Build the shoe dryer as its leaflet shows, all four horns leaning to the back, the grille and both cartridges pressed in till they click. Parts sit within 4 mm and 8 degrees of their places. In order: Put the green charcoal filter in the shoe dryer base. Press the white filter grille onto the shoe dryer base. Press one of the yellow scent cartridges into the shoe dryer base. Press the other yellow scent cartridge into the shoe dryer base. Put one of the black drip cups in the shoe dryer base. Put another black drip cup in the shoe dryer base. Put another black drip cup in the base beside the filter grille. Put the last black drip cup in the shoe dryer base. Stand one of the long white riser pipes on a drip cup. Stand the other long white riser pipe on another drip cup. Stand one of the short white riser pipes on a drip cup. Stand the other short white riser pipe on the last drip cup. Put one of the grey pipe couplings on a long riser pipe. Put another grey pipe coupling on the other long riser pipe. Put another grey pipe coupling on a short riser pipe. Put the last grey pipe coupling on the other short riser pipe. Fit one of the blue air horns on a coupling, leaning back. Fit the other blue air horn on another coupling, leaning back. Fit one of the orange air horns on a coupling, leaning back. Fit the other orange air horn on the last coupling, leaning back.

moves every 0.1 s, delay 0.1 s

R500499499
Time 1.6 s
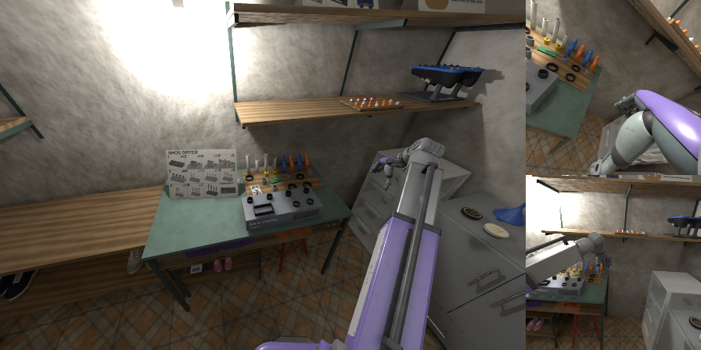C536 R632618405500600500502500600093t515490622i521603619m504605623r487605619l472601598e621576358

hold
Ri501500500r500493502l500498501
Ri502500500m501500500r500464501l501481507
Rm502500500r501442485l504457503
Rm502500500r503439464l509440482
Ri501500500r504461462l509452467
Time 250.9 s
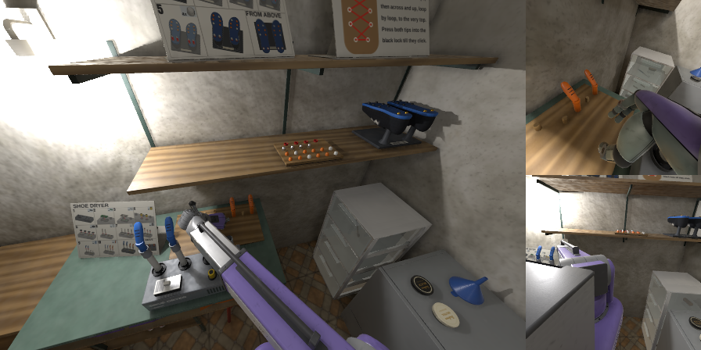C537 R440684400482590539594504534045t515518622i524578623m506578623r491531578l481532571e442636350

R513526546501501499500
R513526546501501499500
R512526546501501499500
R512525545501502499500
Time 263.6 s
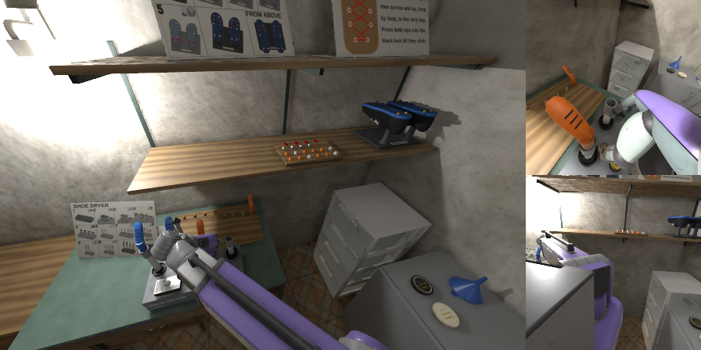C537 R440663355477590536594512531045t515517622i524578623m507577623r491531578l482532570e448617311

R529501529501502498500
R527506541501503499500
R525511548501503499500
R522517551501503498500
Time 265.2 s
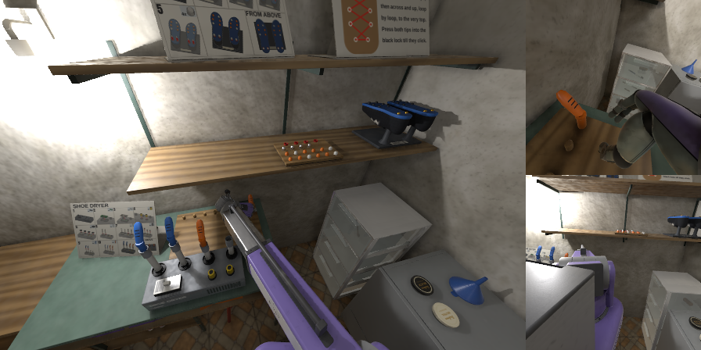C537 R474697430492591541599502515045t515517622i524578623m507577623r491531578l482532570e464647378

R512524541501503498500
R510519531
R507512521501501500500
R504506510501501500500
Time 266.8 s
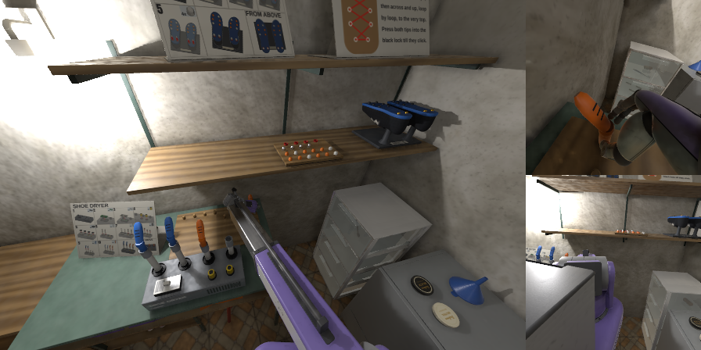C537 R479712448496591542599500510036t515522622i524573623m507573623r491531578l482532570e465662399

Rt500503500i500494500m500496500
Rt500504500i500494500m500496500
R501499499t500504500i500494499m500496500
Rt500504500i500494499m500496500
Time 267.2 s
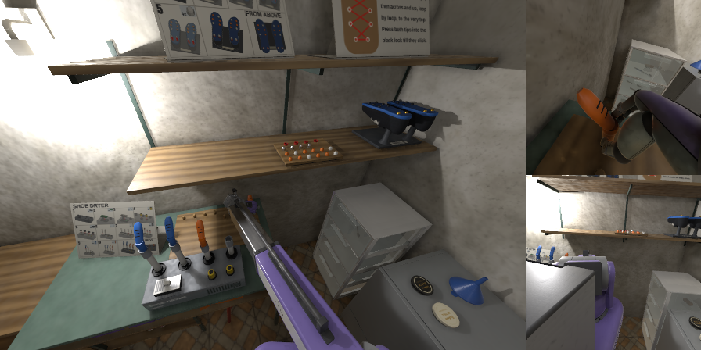C537 R479714449495591542599500510026t515526622i524566623m507568623r491531578l482532570e465663400

Rt500499500i500499500m500496500
Rt500499500i500501500m500496500
R500498499m500496500
Rt500502500i500499500m499500500
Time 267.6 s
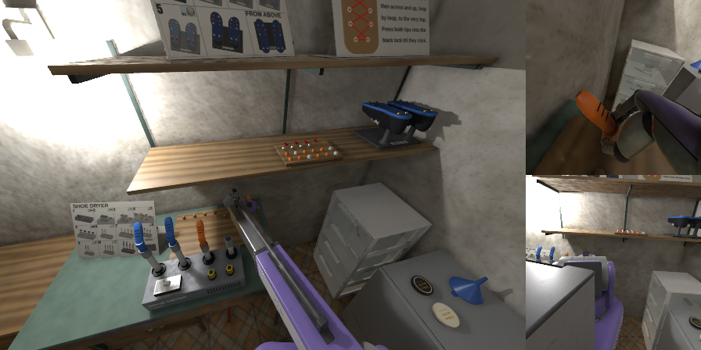C537 R479714449495591542599500510023t515526622i524564623m507564623r491531578l482532570e465664400

R500495499t501507499i499496500m499498499r500500498l501500499
R500492500t501508498r500499496l501499496
R501488500t501506498
R501485500t501507498i500496499m500497499r500499496l502499496
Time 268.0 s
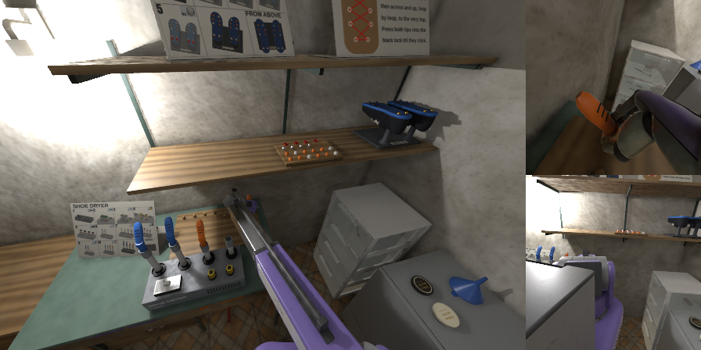C537 R478713449495591542599500510021t515528622i524563623m506564623r492531577l482532569e465662400

R501483500t501508498m500496499r500499496l502500496
R500484500r500499496l502500496
R501490500t501509497i499495499r500499496l501500496
Rm500496498r500499496l501499496
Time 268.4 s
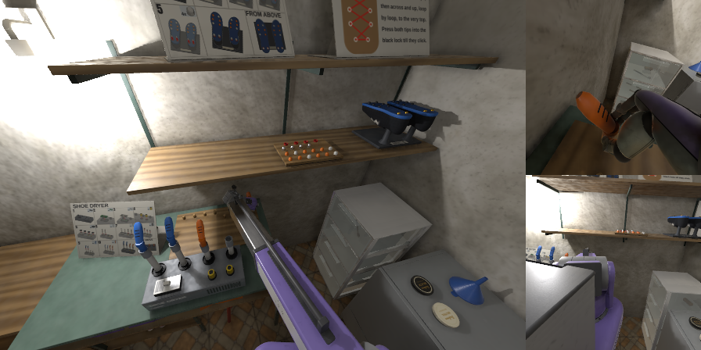C537 R478707450495591542599500510020t515528622i524563623m506563623r492530572l483531563e465657400

Rt501510497r500499496l500500497
Rr500499496l500500498
R500497498r500499496l500501498
R498492490m500496499r500500496
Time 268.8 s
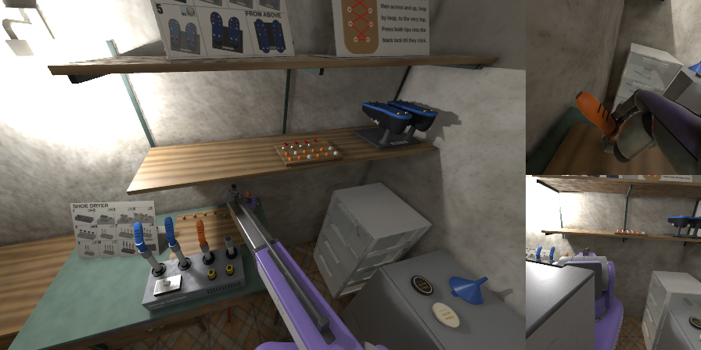C537 R479706450495591542599500510019t515528622i524562623m506563622r492529568l483531559e465657400

R496485480
R494477468501501501500t501511497i499494499r500500497
R493471460501501502500m500495498r500500497
R491469455501501502500t501512497
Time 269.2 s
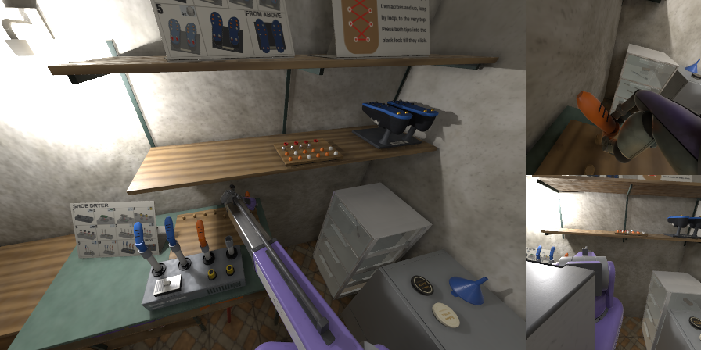C537 R477701443495590542599501510019t515528622i524563623m506563623r492528565l483531557e464652393

R491468455501501501500
R490468454501501501500
R491468454501501502500
R491469454501501502500
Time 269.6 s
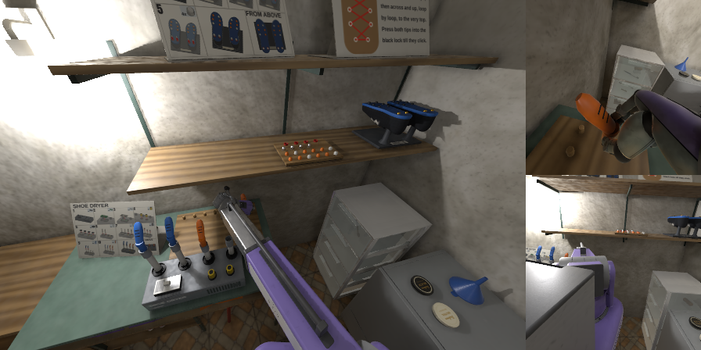C537 R473688424494589544600503509019t514528622i524562623m506562622r492528564l483531557e462640375

R491469453501501502500
R490469454
R490469454501501501500
R490470454501501502500
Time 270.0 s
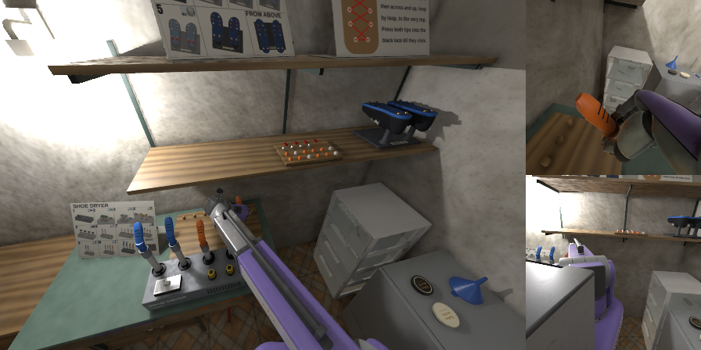C537 R468675405492588546600505508019t514528622i524562623m506562622r492528564l483531557e460629357

R490471452
R490474451500501502500
R490477451
R491485454500501501500
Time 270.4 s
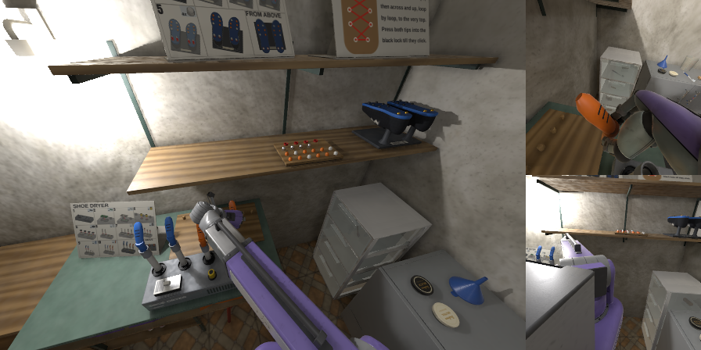C537 R464664386490587547599508507019t514528622i524562623m506562622r492528564l483531557e459620339

R491492458500501501500
R493499467500500501500
R495502477500500501500
R498502488
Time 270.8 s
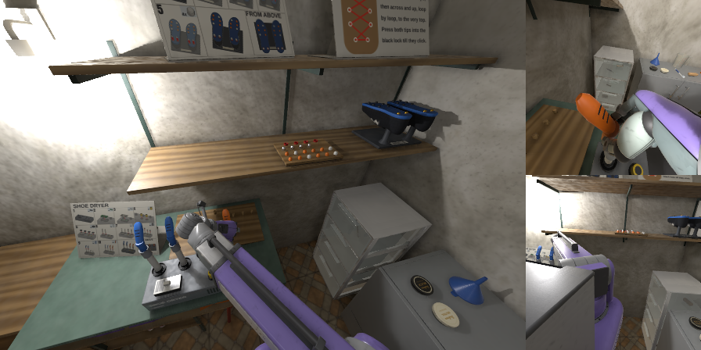C537 R460660369489587548599509506019t514528622i524562623m506562622r492528564l483531557e457616324

hold
hold
hold
hold
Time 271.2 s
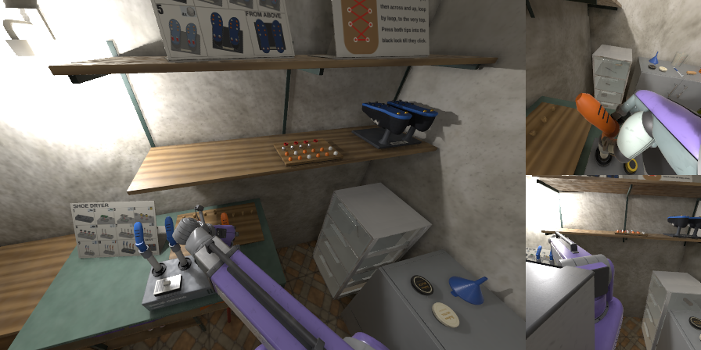C537 R459660366489587548599509506019t514528622i524562623m506562622r492528564l483531557e457617321

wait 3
R502501501499501502500
R503503501499501504500t502513496m500496499
R502505501
R502507499501500501500
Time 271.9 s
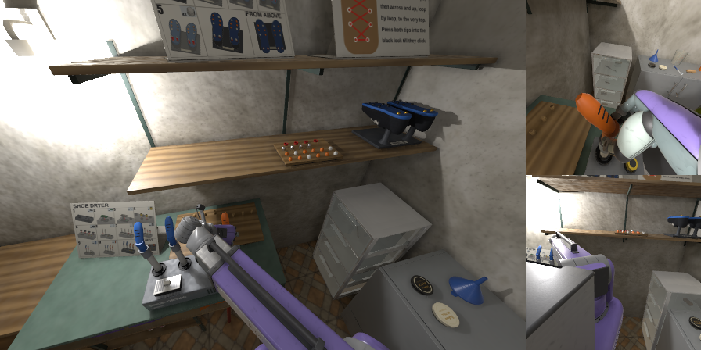C537 R459661366488587548599511505019t514528622i524562623m506562622r492528564l483531557e458617322

R501508499
R501509499501500501500
R501507499502500501500
R502505497504500501500
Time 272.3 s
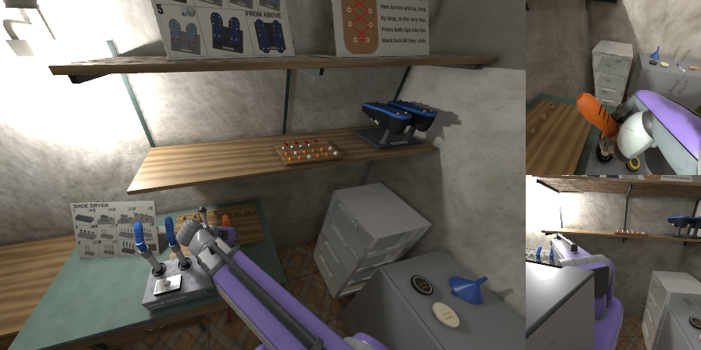C537 R460664366487586548599513505019t514528622i524562623m506563623r492528564l483531557e458620321

R502503494509501502500
R503502493513503504500
R502501494510509505500
R501500497503515504500
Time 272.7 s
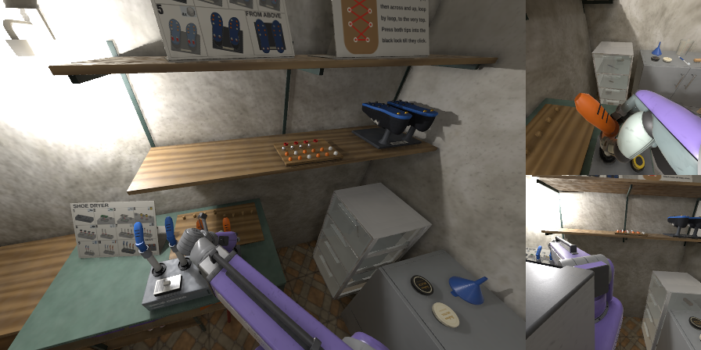C537 R460666365485581556599515505019t514528622i524562623m506563623r492528564l483531557e460624316

R499500500498518504500
R499499502496518503500
R499498504491512501500
R499498506487505498500
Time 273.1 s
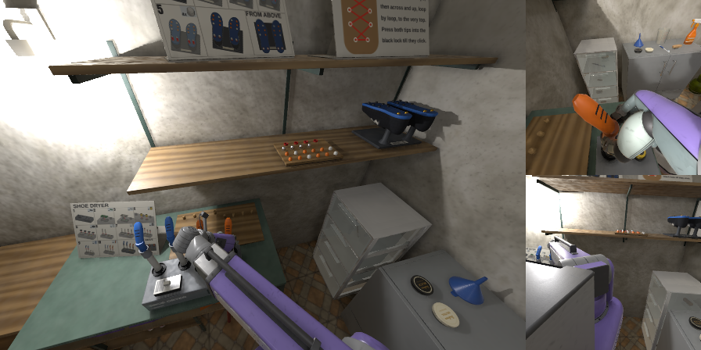C537 R460666364495579562596521482019t514528622i524562623m506563623r492528564l483531557e455623320

R499498507486500497500
R500498507488499497500
R500499504493499498500
R501499501
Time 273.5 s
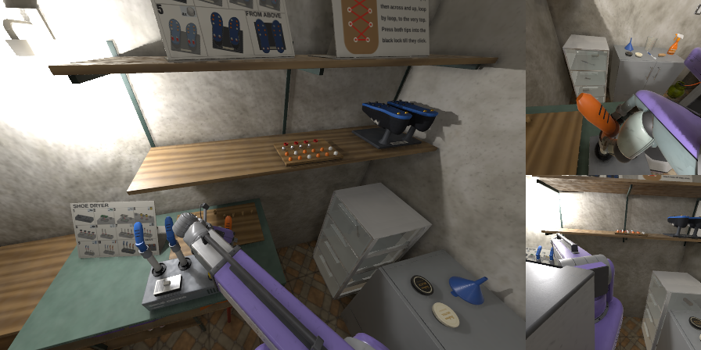C537 R459666366499589547596513475019t514528622i524562623m506563623r492528564l483531557e451620330

Rt503513496
hold
hold
hold
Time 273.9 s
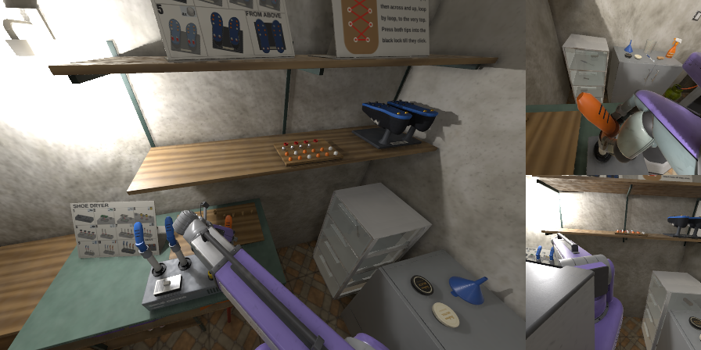C537 R459666367500589545596512476019t515528622i524562623m506562623r492528564l483531557e451620331

R501499501498497500500
R501500501496493500500
R501500501497488500500
R502499500499484500500
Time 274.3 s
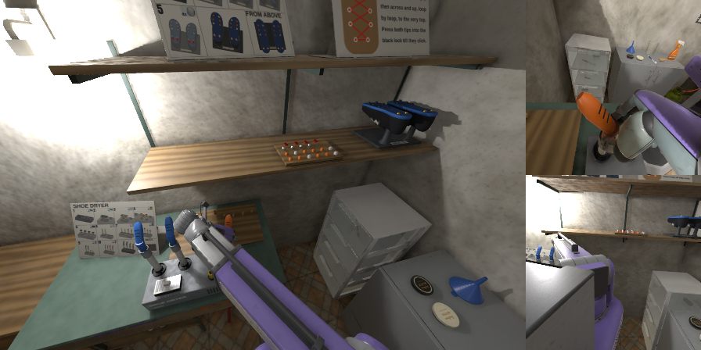C537 R459667367498591542597511480019t515528622i524562623m506562623r492528564l483531557e452620331

R502499500499484500500
R502499501498486500500
R501500501497492499500
R501500501496497499500
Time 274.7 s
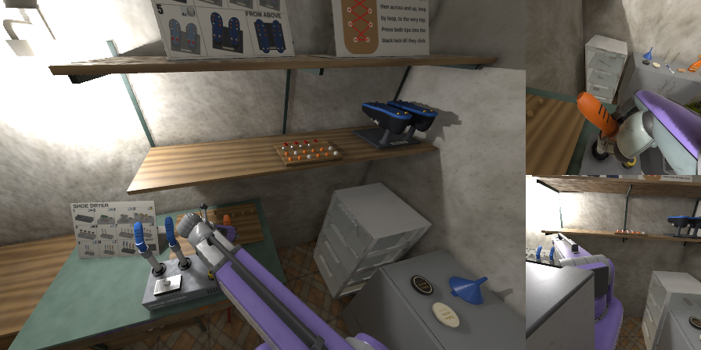C537 R459667367490592538599511501019t515528622i524562623m506562623r492528564l483531557e456619328

hold
hold
R501499500
hold
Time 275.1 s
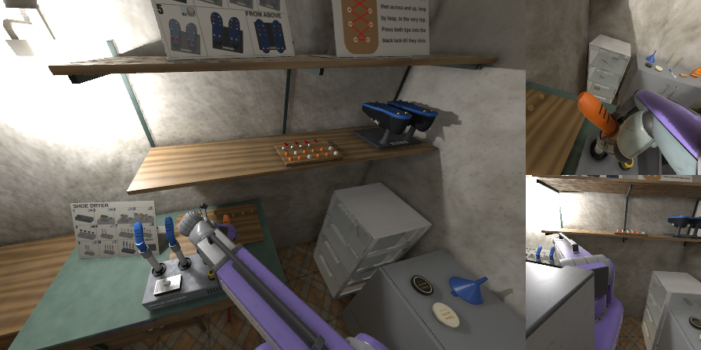C537 R459667367490593535599510503019t515528622i524562623m506562623r492528564l483531557e456619329

hold
R501499499500499500500
hold
R501499499499499500500
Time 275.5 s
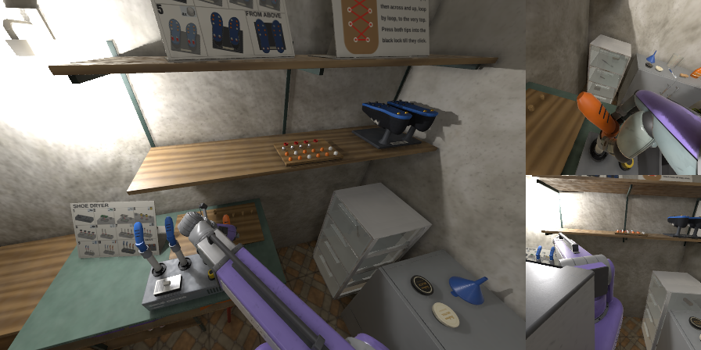C537 R459667367490593535599510503019t515528622i524562623m506562623r492528564l483531557e456619329

hold
hold
Rt501510497i499496499m500497499
Rt500503499i500499500m500499500r500500499
Rt500499500i500501500m500501500r500500499l501500500
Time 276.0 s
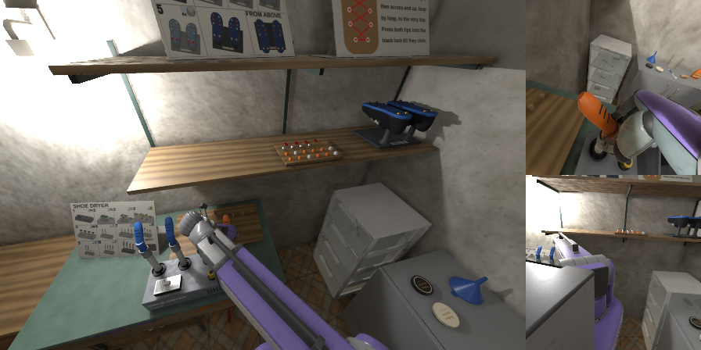C537 R459667367489594534599510504019t515528622i524562623m506562623r492528564l483531557e456619329

Rr499500500l500500499
Ri500501500m500501500r499500500l500500501
Rt500499500i500501500m500501500r500500499l500500501
Rt500497500i500503500m500503500r501500500
Rt500493500i500509500m500508500r500500503l500500502
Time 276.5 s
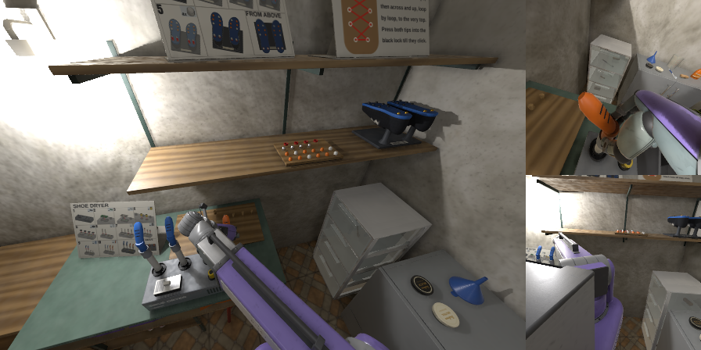C537 R459667367489594534599510504022t515526622i524564623m506564623r492528564l483531556e456619329

Rt500495500m500508500r500499505l500500508
Rt500498500r499502508l500500510
Rt501501500r499501506l500500505
Rl500500505
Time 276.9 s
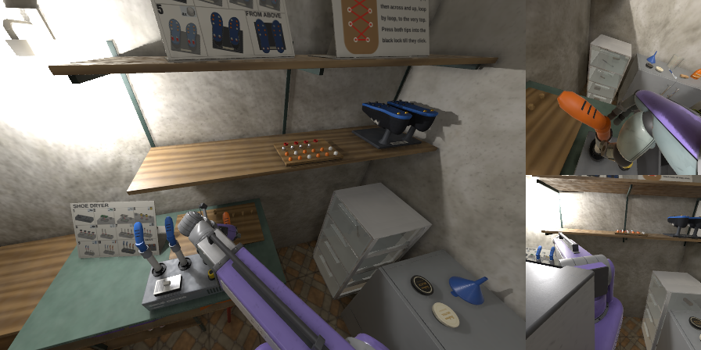C537 R459667367489594534599510504036t514521622i524572623m506572623r492528570l483531563e456619329

Rr500501503l500500504
Rt500501500r500501503
Rr500501502
Rr500501502l500501502
Rl500501502
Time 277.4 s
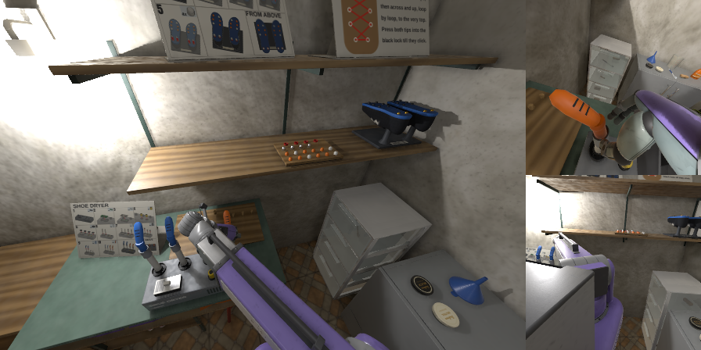C537 R459667367489594534599510504035t515522622i524573623m506573623r492530576l482531568e456619329

R501499500500499499500
R500499504498497498500l500501502
R499499508495494497500
R499499510494493497500
R499499511493492496500
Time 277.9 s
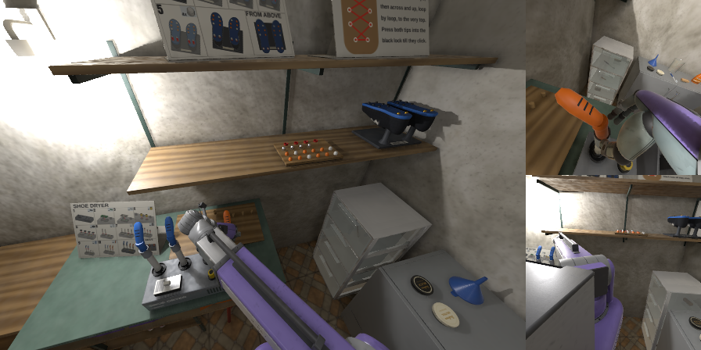C537 R459667369490595530599507508035t515523622i524573623m506573623r492531578l482532570e455619331

R499499510494493496500
R499499508496495496500
R500499504498497498500
hold
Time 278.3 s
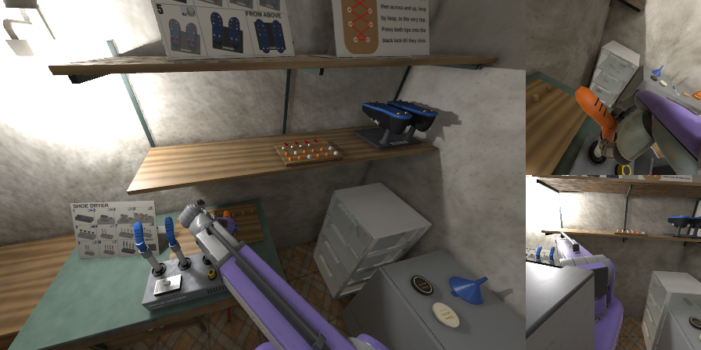C537 R458667373494598521598503517035t515523622i524573623m506573623r492531578l482532570e453618336

hold
Rt500502500i500498500m500498500
R502499499t500505500i500494500m500495500
R502499499499500500500m500495500
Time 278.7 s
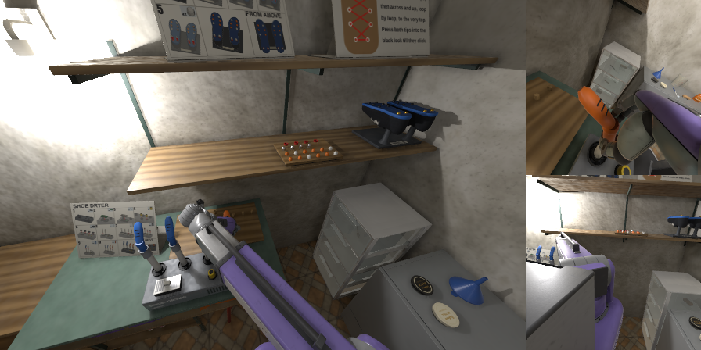C537 R458667373494598520598503518034t515523622i524572623m506572623r492531578l482532570e453618337

Rt500504500i500494500m500495500
Rt500504500i500494500m500495500
Rt500504500i500494499m500495500
R500499499501500500500t500499500i500499500m500495500
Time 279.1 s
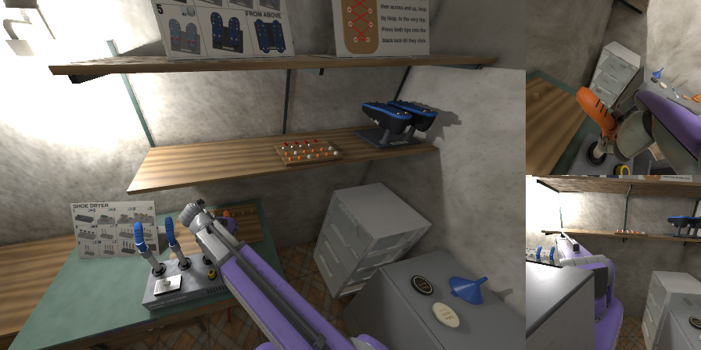C537 R458667373494598519598503518022t515528622i524565623m506565623r492531578l482532570e453618337

R499498497503500499500m500494500
R499497494506500498500t500505499i499499500m500499500
R501498490510500499500t501512497i499495499m500498498r500500497l501500498
R503499488513501501500t501513497r500499496l501499496
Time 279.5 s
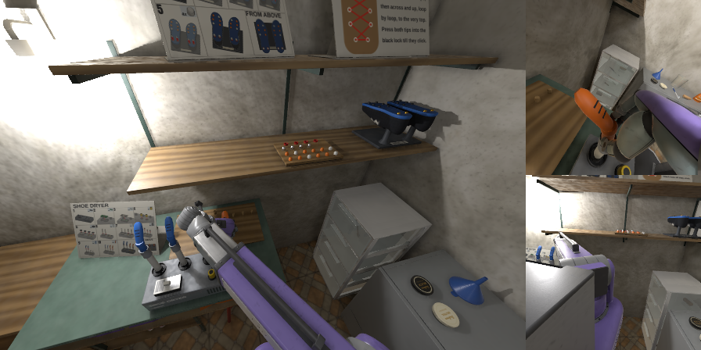C537 R458666372495597524598500519022t515526622i524565623m506562624r492531578l482532570e452619334

R504499486515502503500t501511497m500496498r500499496l502499496
R504499486516502504500i499494499m500495498r500499496l502499496
R504500488514501504500t501511497r500499496l502500496
R503500491511501503500r500499496l501499496
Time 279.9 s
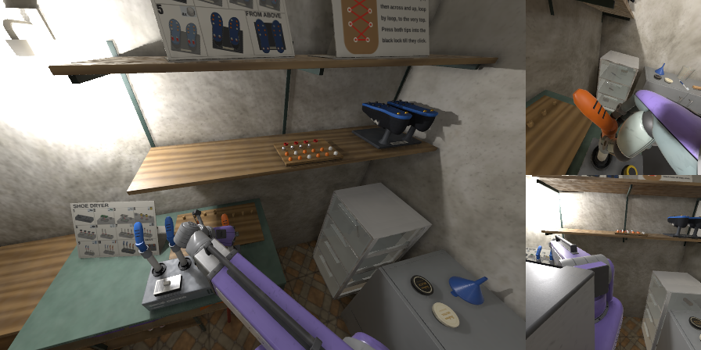C537 R459666367492589545599500516020t515528622i524564623m507563623r492530574l483531565e455622322

Rr500499496l501499496
R501500500t502512497r500499496l500499496
Rm499495498r500499496
Rt502513496r500499496
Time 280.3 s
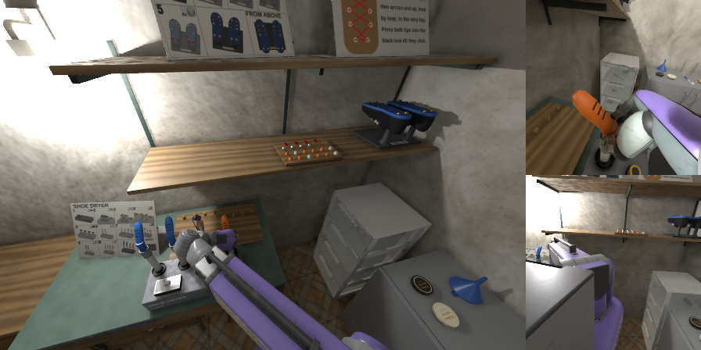C537 R459666366491585552599501516020t515528622i524563623m507563623r492529569l484530560e457624317

Rr500499496l500501499
Rr500500496l500501499
R501499499501500501500i499494499l500501499
R503499498502500505500t502514496
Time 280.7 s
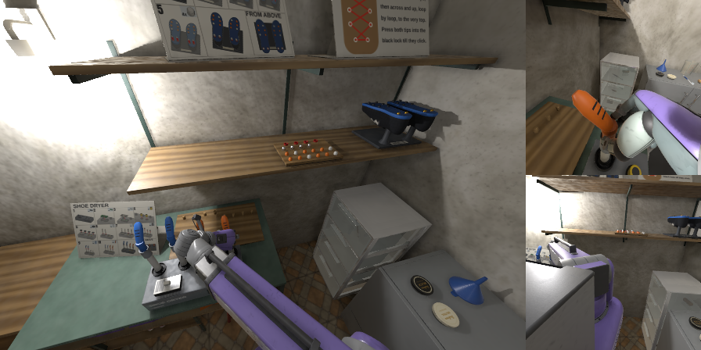C537 R459666366491585552599501516019t515528622i524563623m506562622r492528566l483531558e457624317

R504500497504500508500m500495499r500501498
R504500497507501507500r500501498
R502500496510501505500
R502501496511501503500m500495498l501500500
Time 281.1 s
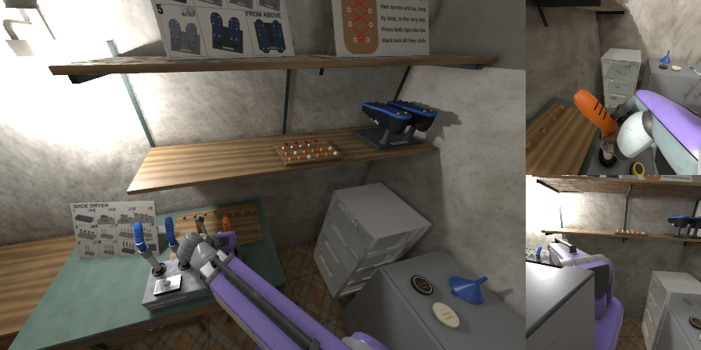C537 R460666365484580558598508515019t515528622i524563623m506562623r492529564l483531557e460625314

R502501496509502503500
R501500497505508503500
R500500498502515503500
R498500499500519503500
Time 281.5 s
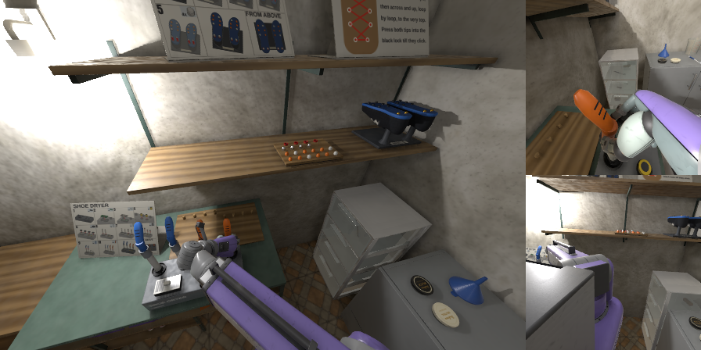C537 R460666364486573567599511509019t515528622i524563623m506562623r493529564l483531556e461628310

R498499500498518503500
R499499502494512501500
R500498505491505499500
R500498506489500498500
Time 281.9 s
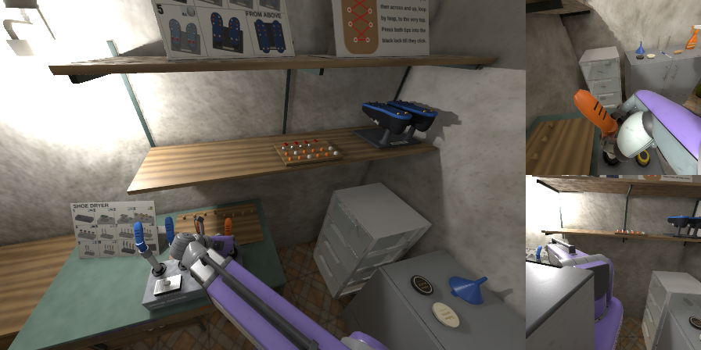C537 R460667364499576565598513487019t515528622i524563623m506562623r493529564l483531556e453626316

R500498505489499497500
R501499504493499498500
R501499501
hold
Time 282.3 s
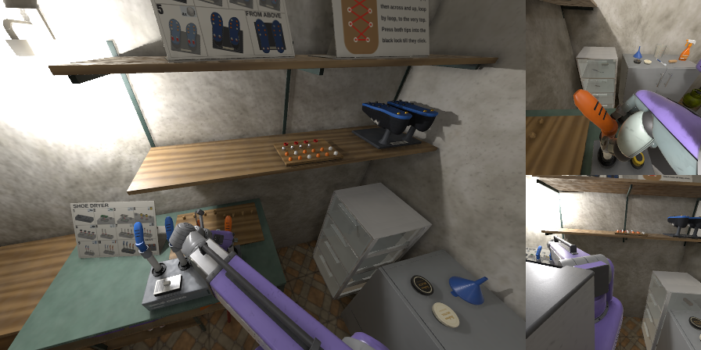C537 R459667366501583555599508486019t515528622i524563623m506562623r493529564l483531556e451624323

hold
R501499501497497500500
R501498502493494500500
R502498501495489499500
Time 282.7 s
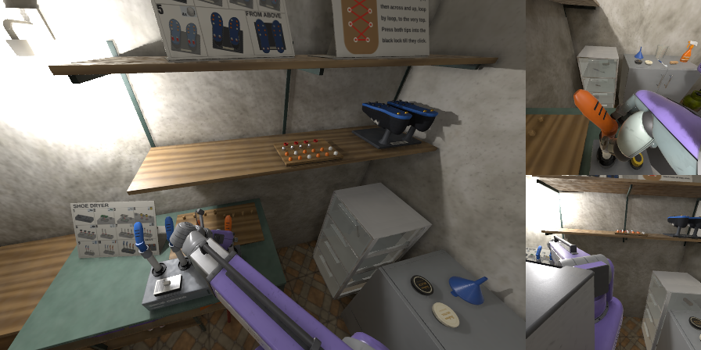C537 R459666366499585553599508489019t515528622i524563623m506562623r493529564l483531556e452623323

R502499500498484499500
R503500500499484500500
R503499501498486500500
R502499502496492500500
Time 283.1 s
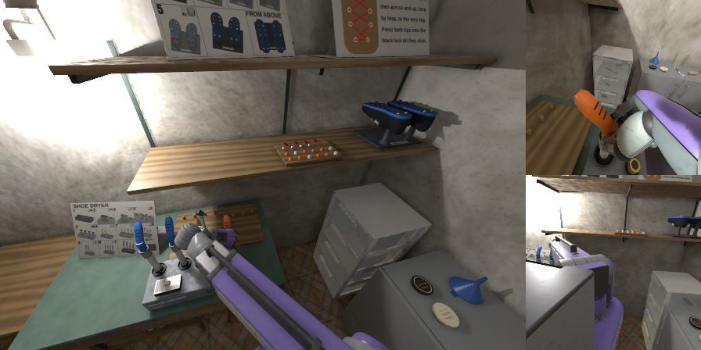C537 R459666366490587548599507509019t515528622i524563623m506562623r493529564l483531556e456622321

R501499502496497499500
R500500501
R500500500499500500500
hold
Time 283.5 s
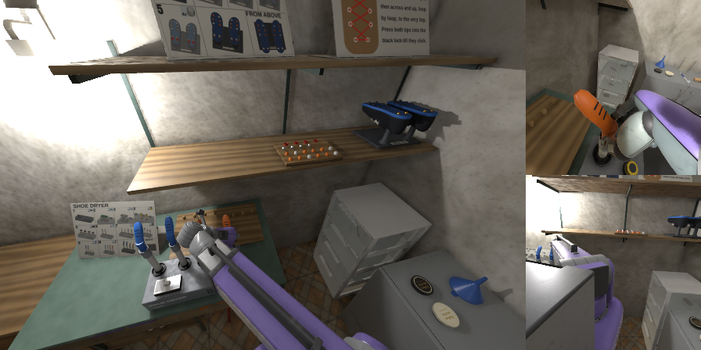C537 R459667367488589544599506514019t515528622i524563623m506562623r493529564l483531556e458621321

hold
Rt501511497i499495499m500497499
Rt500504499i500498500m500499500
Rt500499500i500501500m500501500r500500499
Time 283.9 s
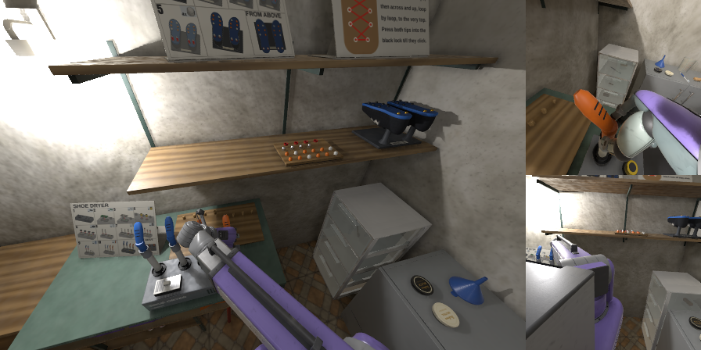C537 R459667367488589543599507514019t515528622i524563623m506562623r493529564l483531556e458621322

Rr500500499
Ri500501500m500501500r499500500
Rt500499500i500501500m500501500r499500500
Rt500497500i500503500m500503500r500501500
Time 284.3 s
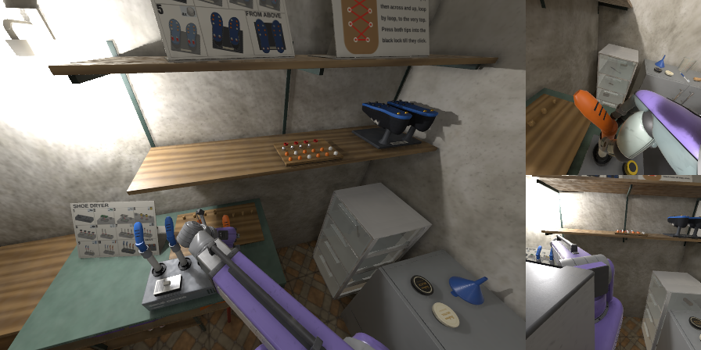C537 R459667367488589543599507513023t514526623i524565623m506563623r492529564l483531556e458621322

Rt501494500i500508500m500507500r500500503l500499503
Rm500508500r500501505l499500509
Rt500498499r499501506l499500507
Rm500503500
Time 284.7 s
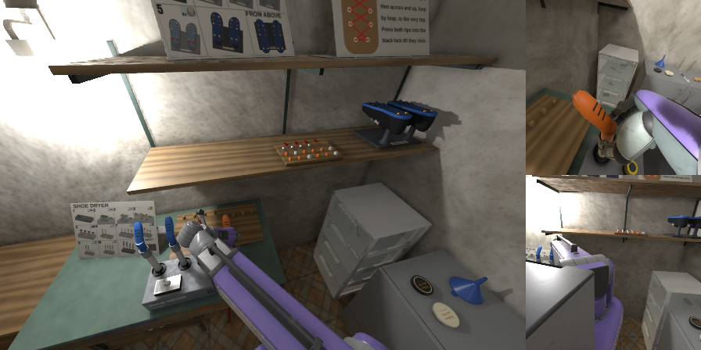C537 R459667367488589543599507513035t515521623i524572623m506571623r492530569l482530562e458621322

Rt500501500r499501503l500502507
Rt500501500r500501503
Rr500501503l500502506
Rr500501503l501501502
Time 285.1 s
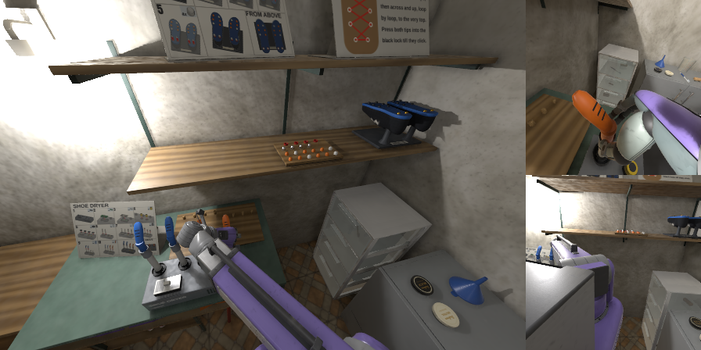C537 R459667367488589543599507513036t515522622i524573623m506572623r492531574l481532568e458621322

Rl501501502
hold
R502499499r500500501
R503497494
R504495489r500499501
R505492482
